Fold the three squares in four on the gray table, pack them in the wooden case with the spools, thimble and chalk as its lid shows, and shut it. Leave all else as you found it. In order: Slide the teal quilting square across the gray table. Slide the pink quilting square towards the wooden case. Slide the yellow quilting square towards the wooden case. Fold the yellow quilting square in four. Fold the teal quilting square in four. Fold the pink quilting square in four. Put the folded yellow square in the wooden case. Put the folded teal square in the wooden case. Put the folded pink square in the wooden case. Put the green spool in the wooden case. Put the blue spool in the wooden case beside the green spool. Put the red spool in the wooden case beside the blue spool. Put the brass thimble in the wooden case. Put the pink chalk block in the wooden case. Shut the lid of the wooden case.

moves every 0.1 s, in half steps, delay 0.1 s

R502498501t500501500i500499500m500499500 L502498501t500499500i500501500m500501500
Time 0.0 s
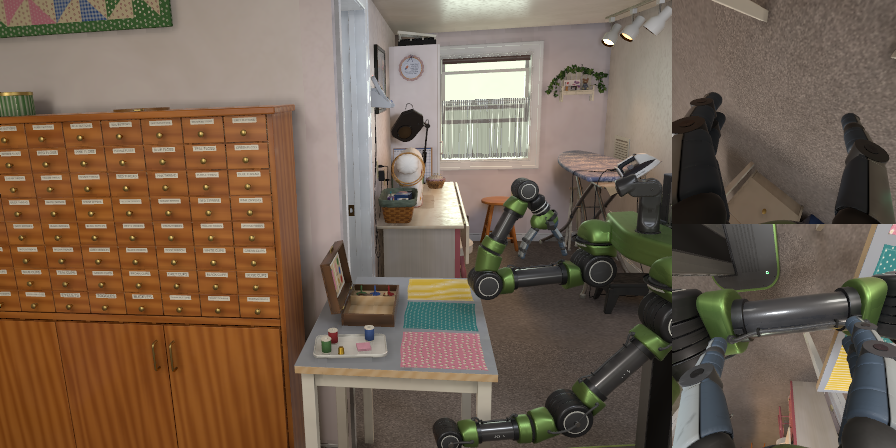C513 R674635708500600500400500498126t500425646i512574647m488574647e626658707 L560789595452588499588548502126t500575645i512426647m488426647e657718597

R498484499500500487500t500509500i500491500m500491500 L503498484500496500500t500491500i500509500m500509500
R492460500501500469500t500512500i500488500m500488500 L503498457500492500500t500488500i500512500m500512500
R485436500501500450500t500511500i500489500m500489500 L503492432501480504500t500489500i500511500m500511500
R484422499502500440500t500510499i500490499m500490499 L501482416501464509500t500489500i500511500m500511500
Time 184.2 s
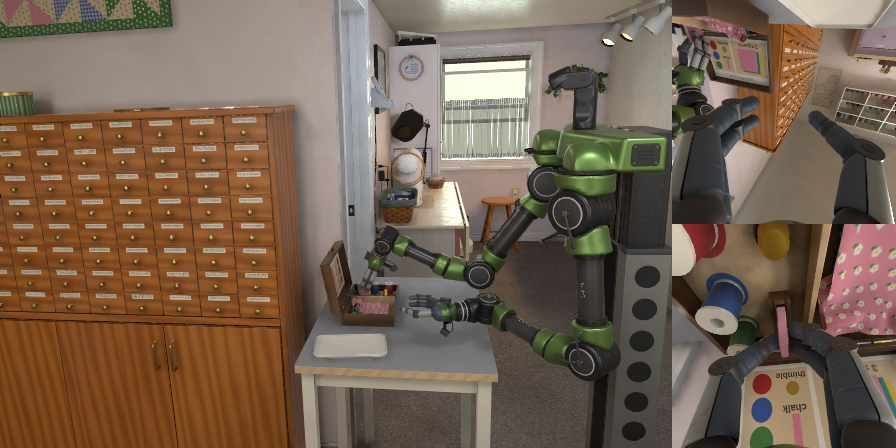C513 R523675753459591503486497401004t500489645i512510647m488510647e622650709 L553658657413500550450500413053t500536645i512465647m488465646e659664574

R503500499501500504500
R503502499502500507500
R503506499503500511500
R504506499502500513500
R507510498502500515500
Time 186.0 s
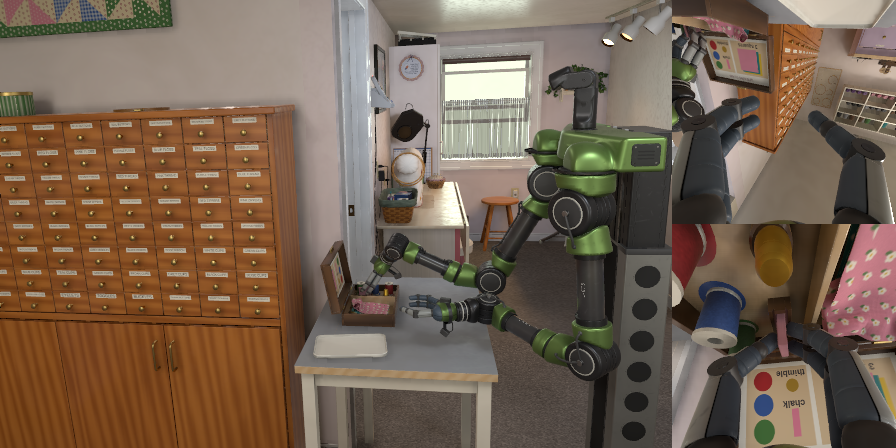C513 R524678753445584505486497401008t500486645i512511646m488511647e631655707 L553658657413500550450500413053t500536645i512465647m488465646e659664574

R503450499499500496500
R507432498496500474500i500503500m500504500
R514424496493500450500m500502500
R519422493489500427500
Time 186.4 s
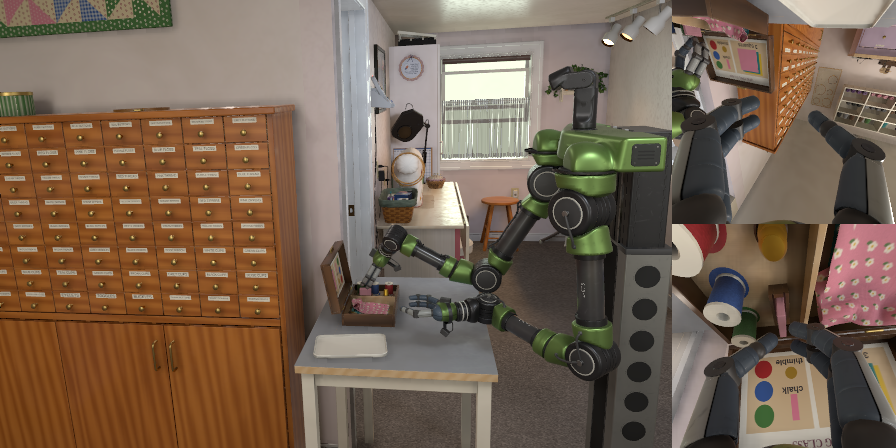C513 R525668753456590504486497401014t500484645i512515646m488515647e623651709 L553658657413500550450500413053t500536645i512465647m488465646e659664574

R519426491487500421500t500499500
R517446493489500440500
hold
R508490496497500489500
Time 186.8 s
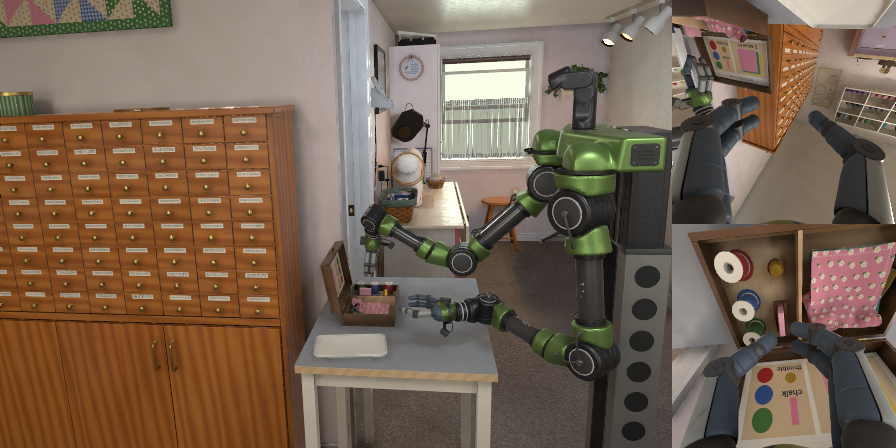C513 R528659751491600498485496401015t500483645i512515646m488515647e606637713 L553658657413500550450500413053t500536645i512465647m488465646e659664574

hold
hold
hold
hold
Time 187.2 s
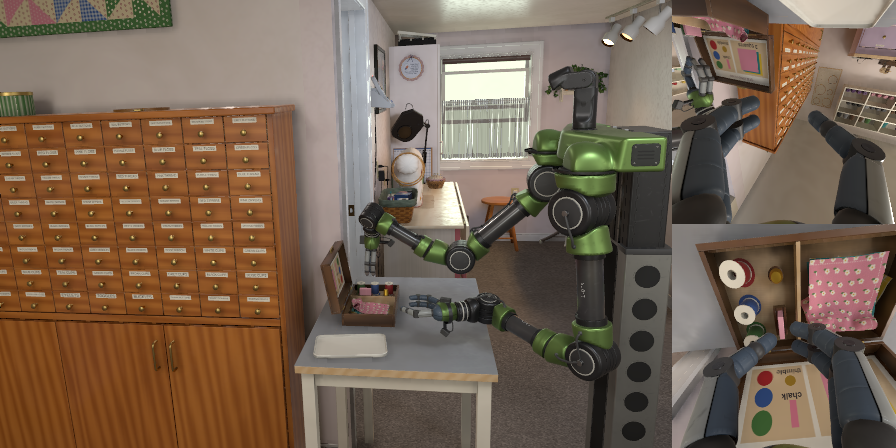C513 R528659751493600497485496401015t500483645i512515646m488515647e606637713 L553658657413500550450500413053t500536645i512465647m488465646e659664574

hold
R497450491503486503500t500496500i500504500m500504499
R491404481507468504500t500487500i500513500m500513499
R484366470513442506500t500480500i500521500m500521500
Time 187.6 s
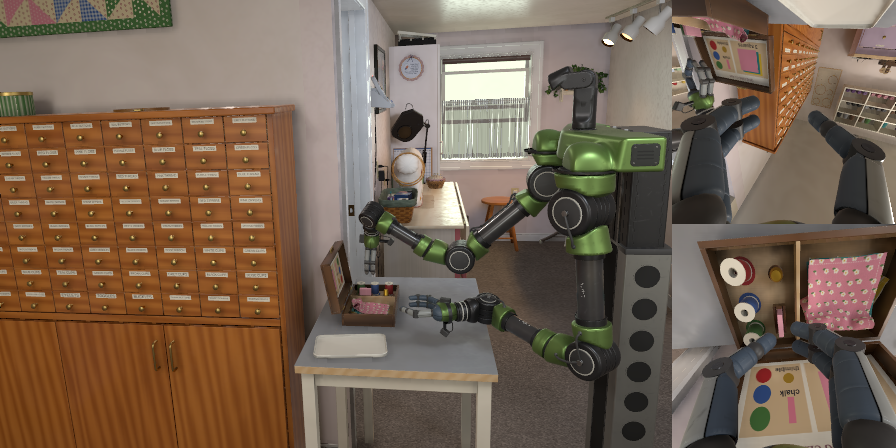C513 R527652750492600498492498400023t500479645i512519646m488519646e605636712 L553658657413500550450500413053t500536645i512465647m488465646e659664574

R480362464517424507500t500475500i500525500m500525500
R460370468521414507500t500482500i500519500
R438388478523410507500m500511500
R407422496525410506500
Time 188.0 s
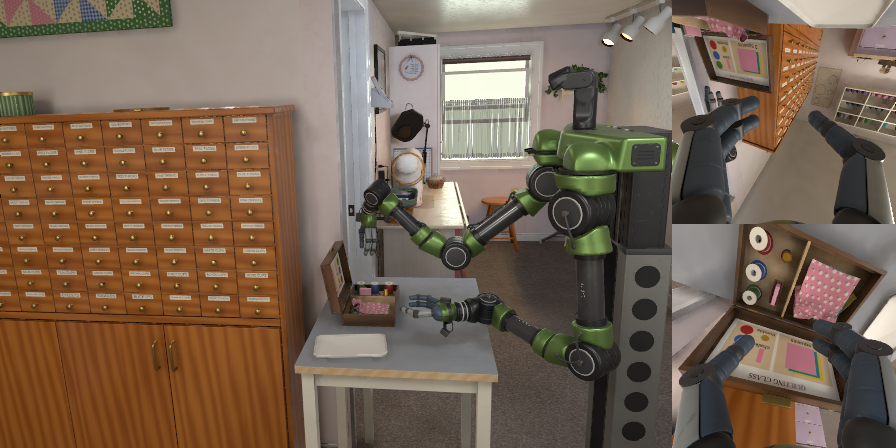C513 R521630745487599504539509408070t500456646i512543647m488543647e600631711 L553658657413500550450500413053t500536645i512465647m488465646e659664574

R383458512524412503500
R368488521520432502500
R370502526511456504500
R410506520505478504500
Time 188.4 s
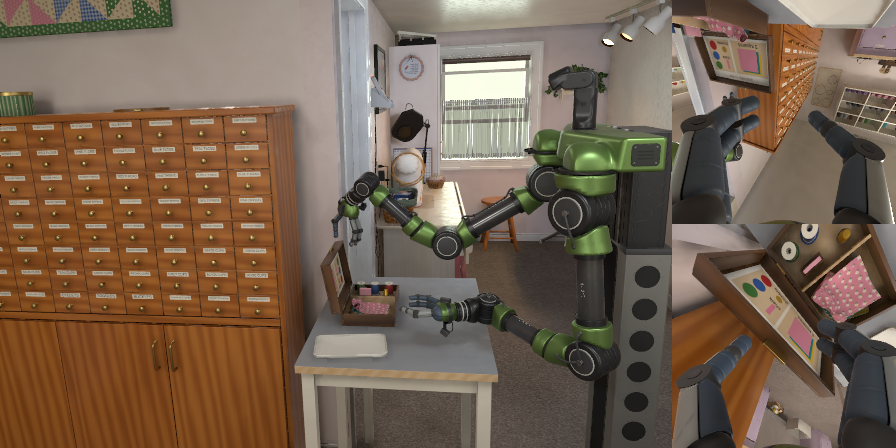C513 R499625748484598510573519435073t500455646i512544647m488544647e592620713 L553658657413500550450500413053t500536645i512465647m488465646e659664574

R457504512
hold
hold
R503500499
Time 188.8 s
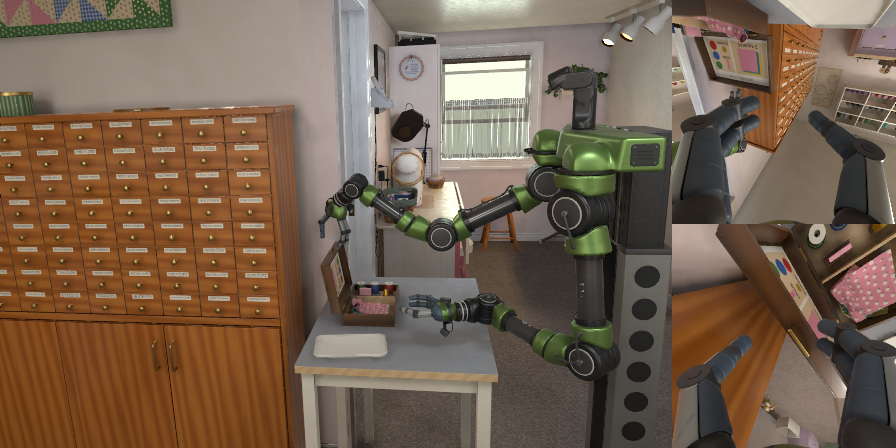C513 R494625750482598510576520438073t500455646i512544647m488544647e590616714 L553658657413500550450500413053t500536645i512465647m488465646e659664574

R503504499
R507530498
R511556497
R516574497
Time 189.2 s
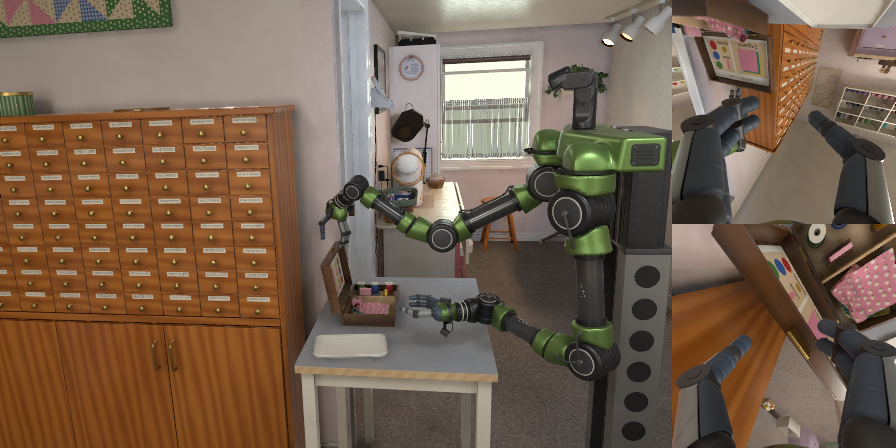C513 R494630750482598510576520438073t500455646i512544647m488544647e592619714 L553658657413500550450500413053t500536645i512465647m488465646e659664574

R520572496
R538546493
R557516491499500497500
R579492487
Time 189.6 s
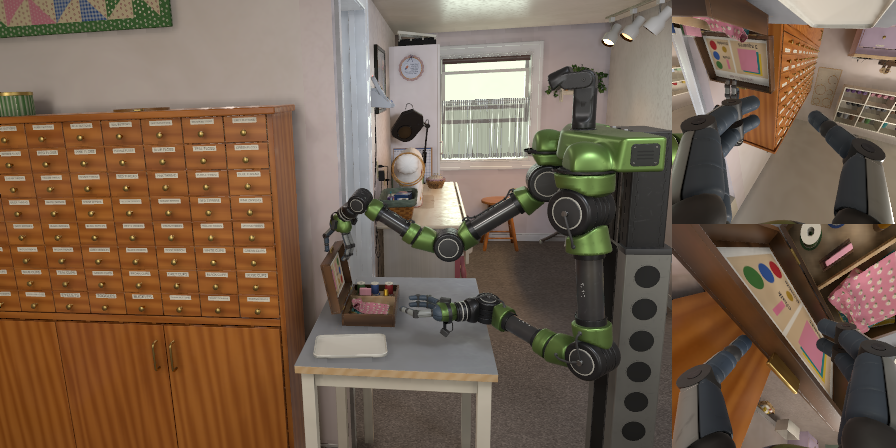C513 R499639749482598510576520438073t500454646i512544647m488544647e597628713 L553658657413500550450500413053t500536645i512465647m488465646e659664574

R595482486497500495500
R604484482
R608490482499500496500t500501500
R610506482
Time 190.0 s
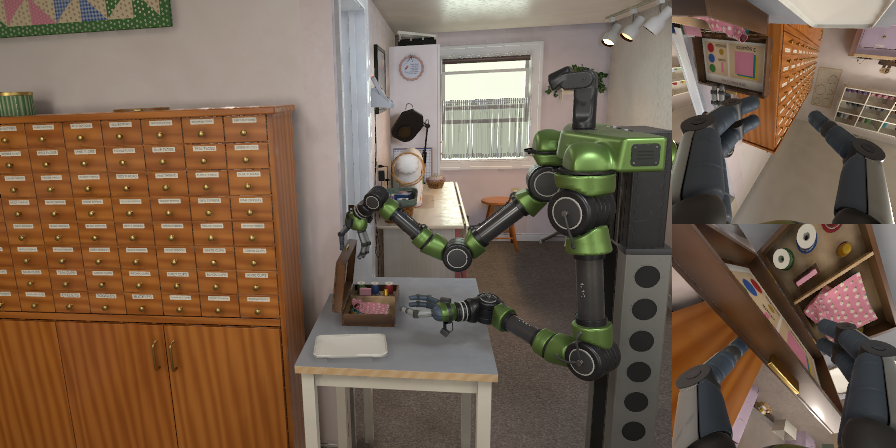C513 R516637746484598509576518438074t500454646i512544647m488544647e606637712 L553658657413500550450500413053t500536645i512465647m488465646e659664574

R608520482499500497500
R600544483t500501500
R588562486
R578578487501500503500
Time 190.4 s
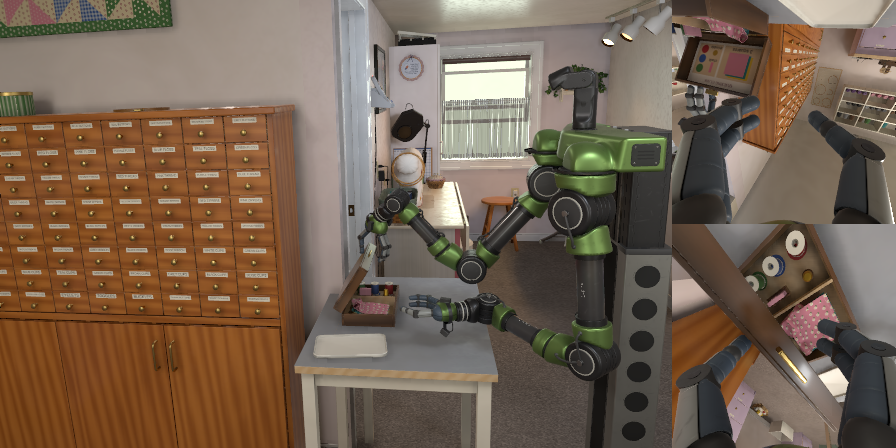C513 R534643743484598509576518437073t500454646i512544647m488544647e619648709 L553658657413500550450500413053t500536645i512465647m488465646e659664574

R569586486506500508500
R563592486511500518500
R557592486517500526500
R545584489518500529500
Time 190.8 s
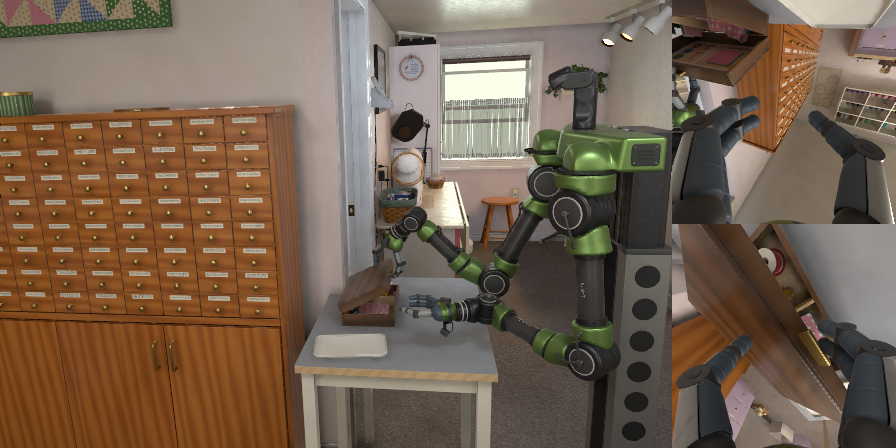C513 R544659741476596514574528439073t500455646i512544647m488545647e640659703 L553658657413500550450500413053t500536645i512465647m488465646e659664574

R535572490516500528500
R523558493512500523500
R516550495511500518500m500499500
R510540495508500515500m500498499
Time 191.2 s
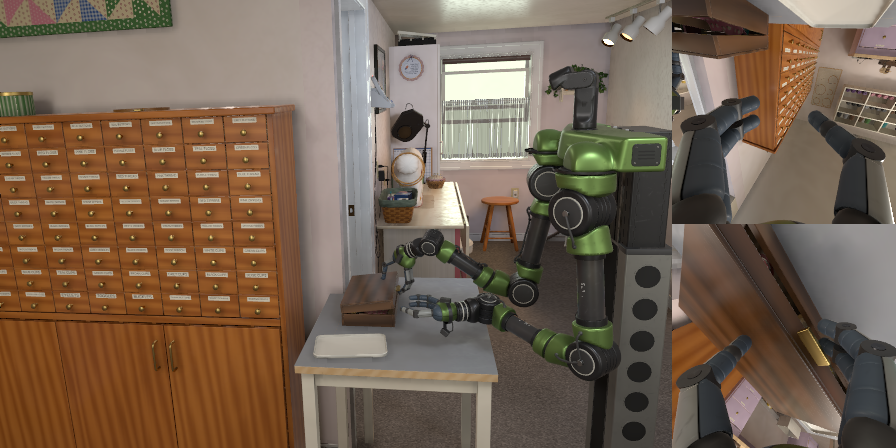C513 R549670740462590522569543442073t500455646i512544647m488545647e658664697 L553658657413500550450500413053t500536645i512465647m488465646e659664574

R512534495507500513500
R533514494505500510500
R555490490503504505500
R571454489501512503500m500500501
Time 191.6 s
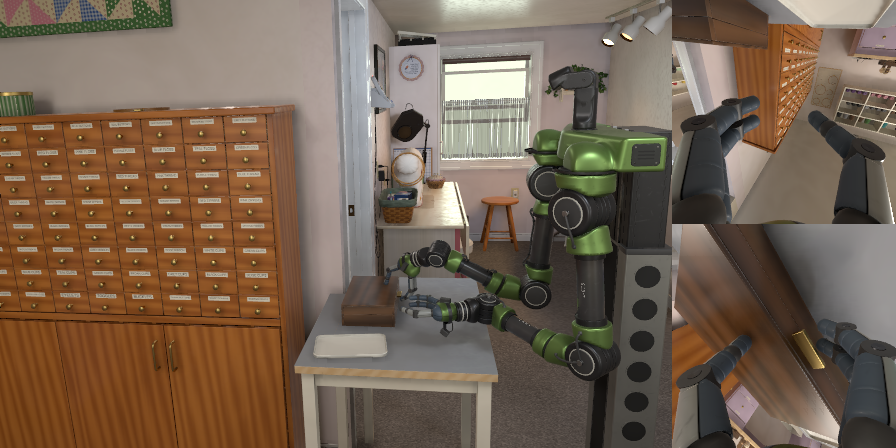C513 R553674739457586525566550443072t500455646i512544647m488544646e668665695 L553658657413500550450500413053t500536645i512465647m488465646e659664574

R571424487500522500500m500501501
R569404486500530500500
R562402488501532498500
R545428491499524497500
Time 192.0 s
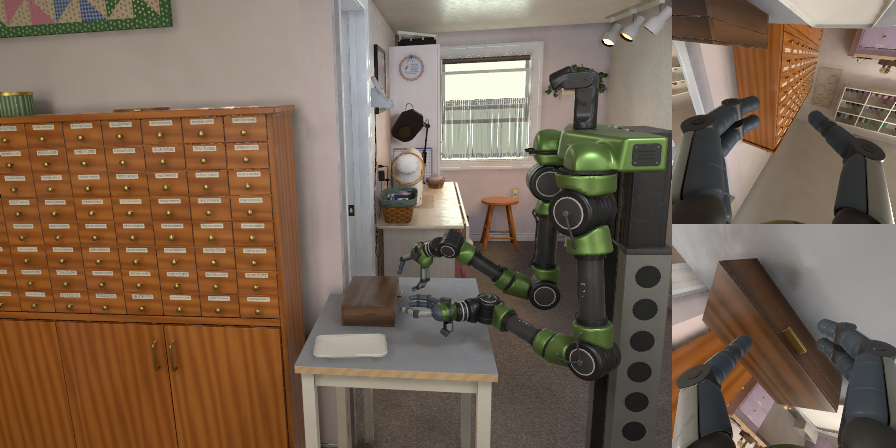C513 R565660737460586532556550434073t500455646i512544647m488545647e670665694 L553658657413500550450500413053t500536645i512465647m488465646e659664574

hold
hold
hold
hold
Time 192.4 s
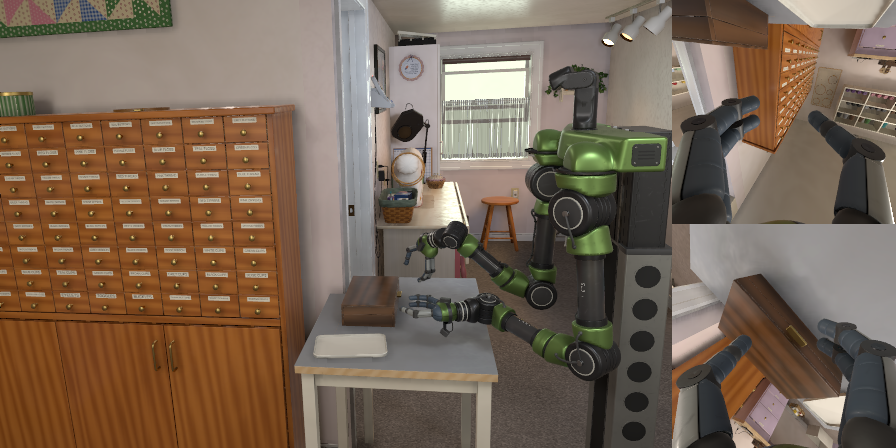C513 R568655737463587533553549431073t500455646i512544647m488545647e668665694 L553658657413500550450500413053t500536645i512465647m488465646e659664574

hold
hold
hold
hold
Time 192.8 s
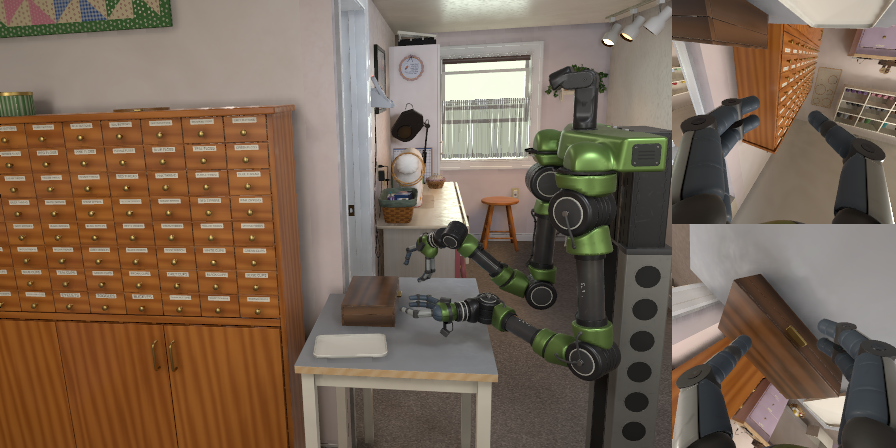C513 R568655737463587533553549431073t500455646i512544647m488545647e668665694 L553658657413500550450500413053t500536645i512465647m488465646e659664574

hold
hold
hold
hold
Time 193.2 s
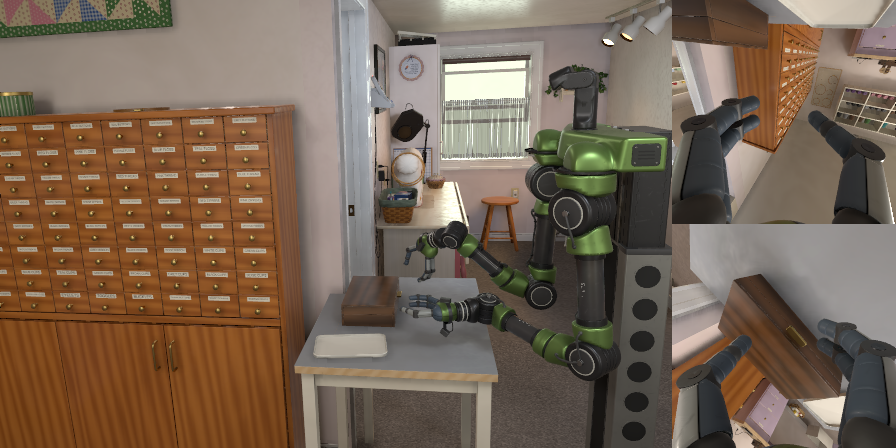C513 R568655737463587533553549431073t500455646i512544647m488545647e668665694 L553658657413500550450500413053t500536645i512465647m488465646e659664574

done
